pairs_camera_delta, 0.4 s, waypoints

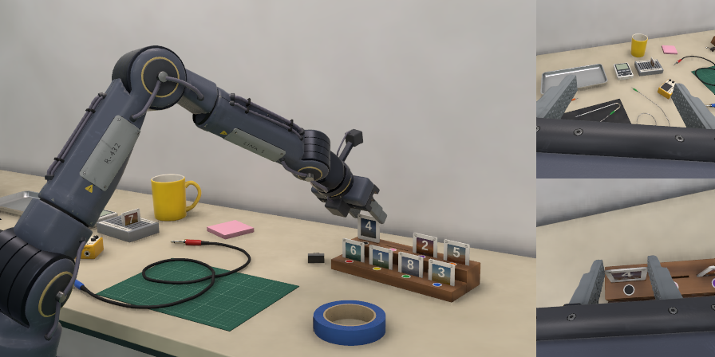R 190 67 1458, 53 48 70, 74 14 -66, 49. L -748 -133 1494, 80 14 58, 55 21 -81, 110. Base. Camera 1334, -3 -97 -25

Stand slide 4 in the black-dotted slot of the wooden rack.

R: position x=+0 y=+7 z=+2 rotation rx=+0.2 ry=-0.7 rz=-0.5 grip=-3 | L: position x=+0 y=+0 z=+0 | base forward=+1 left=+1 turn_left=+0.0
